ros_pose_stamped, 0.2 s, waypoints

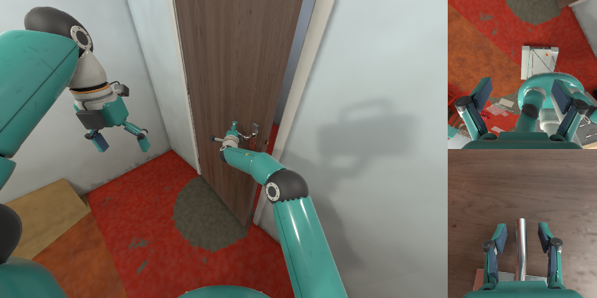R 809 -60 1020, 97 -19 -12, 13 3 99, 54. L 439 254 1199, 0 0 -100, 0 -100 0, 96. Camera 145 0 1452, 76 0 -65, 0 -100 0
right_pose: {position: {x: 0.8092, y: -0.0595, z: 1.0195}, orientation: {x: 0.564, y: 0.491, z: 0.409, w: 0.523}}
right_gripper: {position: 0.0539}
left_pose: {position: {x: 0.4386, y: 0.2536, z: 1.1989}, orientation: {x: 1.000, y: 0.000, z: 0.000, w: 0.000}}
left_gripper: {position: 0.0960}

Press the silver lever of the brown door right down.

right_pose: {position: {x: 0.8092, y: -0.0595, z: 1.0197}, orientation: {x: 0.564, y: 0.491, z: 0.409, w: 0.523}}
right_gripper: {position: 0.0139}
left_pose: {position: {x: 0.4388, y: 0.2535, z: 1.1987}, orientation: {x: 1.000, y: 0.000, z: 0.000, w: 0.000}}
